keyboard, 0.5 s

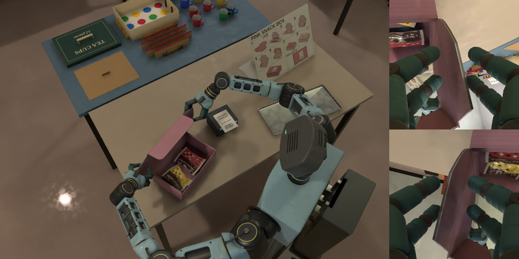R -46 1287 866, -63 68 -38, 65 20 -73, 28, tips 18 -22 131, 19 22 131, -19 23 131, -19 -22 131. L -248 1286 589, 17 68 72, -90 -20 40, 28, tips 18 22 131, 19 -22 131, -19 -22 131, -19 22 131. Base. Camera 2224, -2 85 52, 100 2 0

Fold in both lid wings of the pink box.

R> s1 x10 thumb 0 6 0 index 0 -5 0 middle 0 -4 0 ring 0 6 0 L> x11 thumb 0 -5 0 index 0 6 0 middle 0 5 0 ring 0 -5 0
